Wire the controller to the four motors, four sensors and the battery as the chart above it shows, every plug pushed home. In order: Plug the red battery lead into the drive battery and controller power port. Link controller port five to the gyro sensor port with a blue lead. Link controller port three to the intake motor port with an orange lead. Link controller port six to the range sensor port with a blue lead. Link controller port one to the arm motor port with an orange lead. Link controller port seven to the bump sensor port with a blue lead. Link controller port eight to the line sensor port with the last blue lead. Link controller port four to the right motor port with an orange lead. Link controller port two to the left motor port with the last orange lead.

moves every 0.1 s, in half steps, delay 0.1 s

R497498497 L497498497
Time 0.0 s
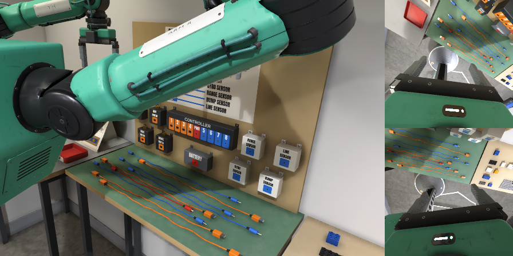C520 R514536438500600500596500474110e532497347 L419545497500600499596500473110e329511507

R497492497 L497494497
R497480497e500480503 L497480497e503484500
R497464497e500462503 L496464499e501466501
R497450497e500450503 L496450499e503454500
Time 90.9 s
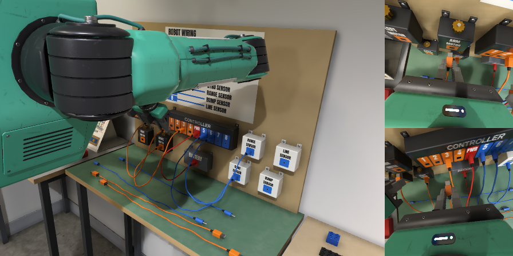C520 R476598497535582545579500438015e530522422 L454605530536582544578499438015e355514524

L501498498
hold
L503498497
R501498496 L504498495
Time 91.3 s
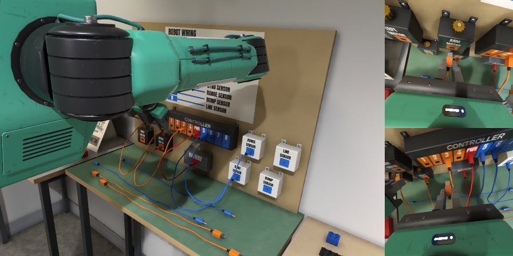C520 R476598497535582545579500438015e530522422 L454605530536582544578499438015e355514524

hold
hold
hold
hold
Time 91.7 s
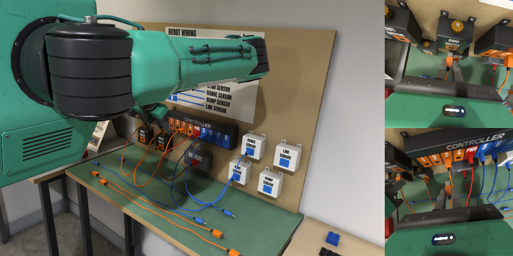C520 R476598497535582545579500438015e530522422 L455605530536582544578499438015e356514524

hold
hold
hold
L501498498
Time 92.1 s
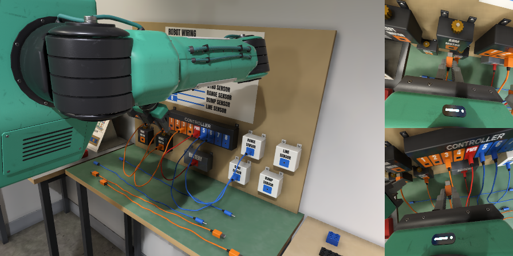C520 R476598497535582545579500438015e530522422 L455605530536582544578499438015e356514524

L501496498
L501492496
L503492499
L505496504
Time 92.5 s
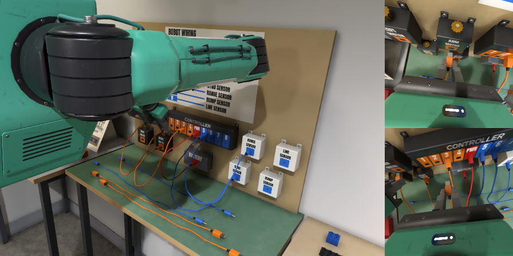C520 R476598497535582545579500438015e530522422 L455604530536582544578499438015e356514524

L506498506
L509498505
L509496505
L506496506
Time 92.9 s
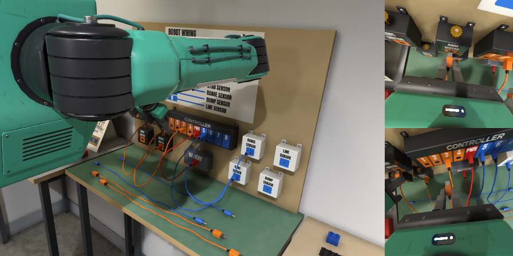C520 R476598497535582545579500438015e530522422 L457605532536582544578499438015e357513524

L506496506
L506498506
L508496507
L509496510
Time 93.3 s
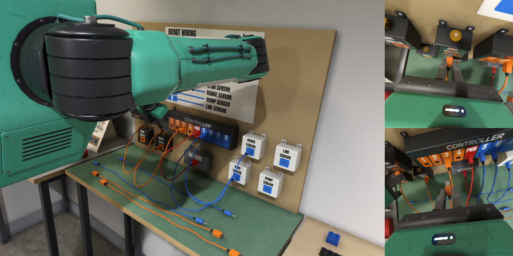C520 R476598496535582545579500438015e530522422 L458605533536583544578499438015e358513524

L509496510
L509496512
L512496515
L514496516
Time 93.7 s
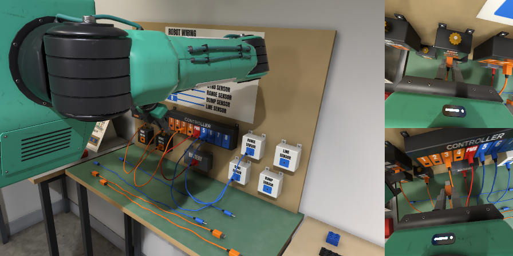C520 R476598496535582545579500438015e530522422 L459605535535583543578499438015e359513524

L512496515
L501498498503500499500
L501498498503500499500
hold
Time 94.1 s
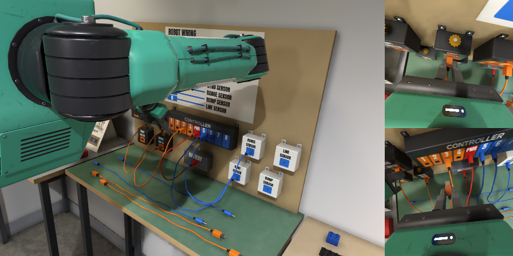C520 R476598497535582545579500438015e530522422 L459605535535583544578500438015e359513524

hold
hold
hold
L503496499501500498514
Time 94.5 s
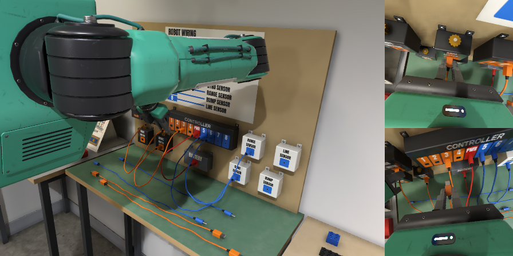C520 R476598497535582545579500438015e530522422 L459605535535583544578500438015e359513524

L503496499501500498507
L501498498
hold
L495490492502500501500
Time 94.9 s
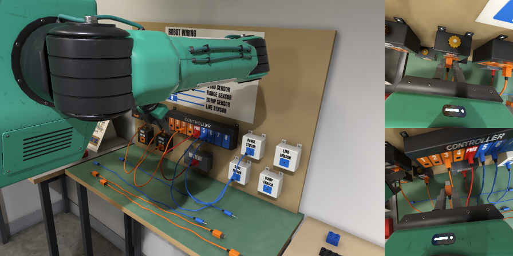C520 R476598497535582545579500438015e530522422 L459605535536582544578499438022e359514524

L488474481
R497498501 L472462471502498501500
R492498510 L448460462503494499500
R488500521 L428468459503490499500
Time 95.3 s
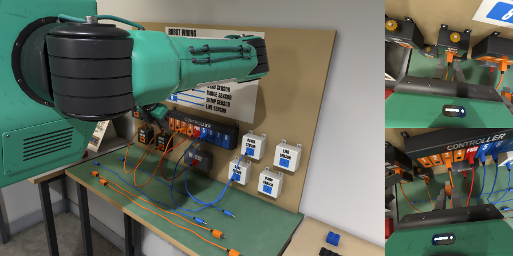C520 R476598498535582545579500438015e529522423 L453598530535582546579500439022e352511523

R483502530 L416480463500486500500
R483504536 L410490466500482500500e438500484
R481506542 L410498467500478500500e438510482
R486510546 L420500469500476500500e442524483
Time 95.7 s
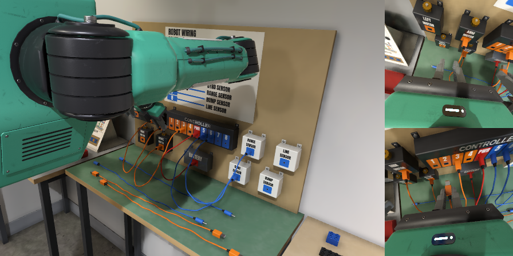C520 R472599506535582545579500438015e523524427 L434596524530581550586500449022e337512520

R496514547 L433502474499474502500e453534487
R508516543 L452504480499478502500e473526492
R516516533 L469504487500484500500e487512495
R516510521 L484500492500490500500
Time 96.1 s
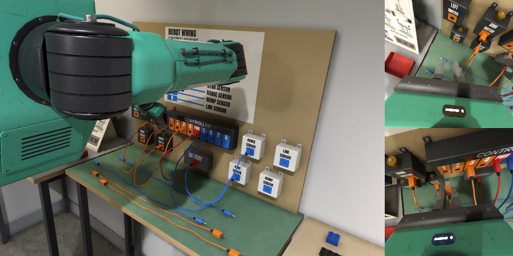C520 R473603515535582545579500438015e519527431 L423596520522582554593500463022e329517518

L491498495
hold
R499498496
hold
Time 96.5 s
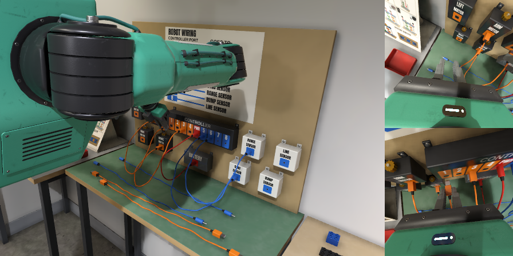C520 R474604516535582545579500438015e519527431 L422596520520582554594500465022e329517517

hold
hold
L500498494
hold
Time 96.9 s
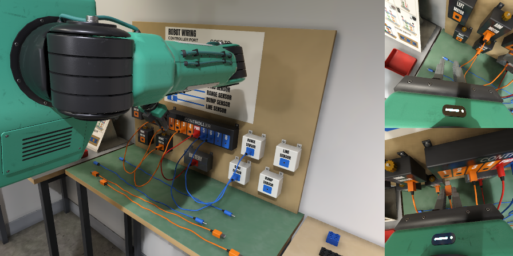C520 R474604516535582545579500438015e519528431 L422596520520582554594500465022e329517517

hold
hold
R501498498
R503498503
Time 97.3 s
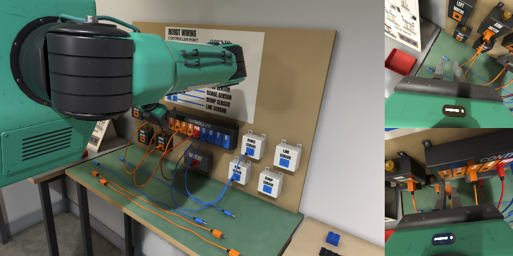C520 R474604516535582545579500438015e519528431 L422597520520582554594500465022e329517517

R504498506
R506496506
R507496505
R507498505
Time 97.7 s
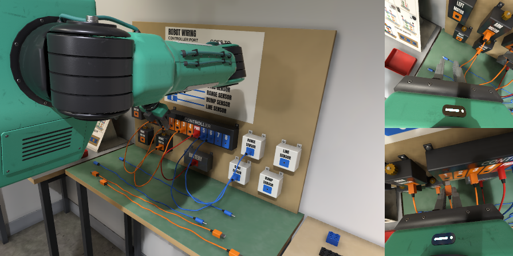C520 R475604518535582545579500438015e518528431 L422597520520582554594500465022e329517517

R506498506
R506498506
R507498505
R507498505
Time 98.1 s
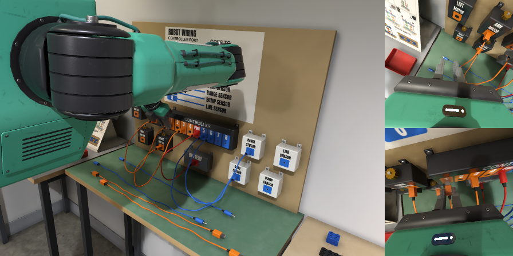C520 R476604520535582545579500438015e518528431 L422597520520582554594500465022e329517517

R508498507
R509498510
R509498510
R511498510
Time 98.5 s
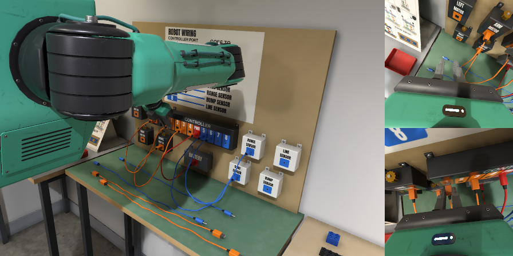C520 R477604521535583544579500438015e518528431 L422596519520582554594500465022e329517517

R512498513
R514498516
R514498516
R501498498500500500500
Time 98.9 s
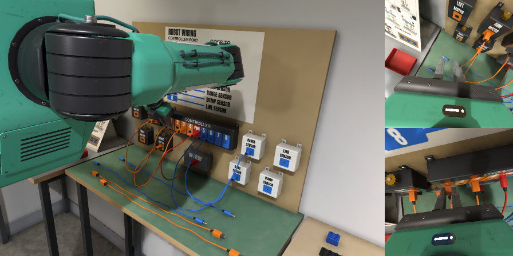C520 R478604522535583544579500438015e517528431 L422596519520582554594500465022e329517517

R501498498503500499500
hold
hold
hold
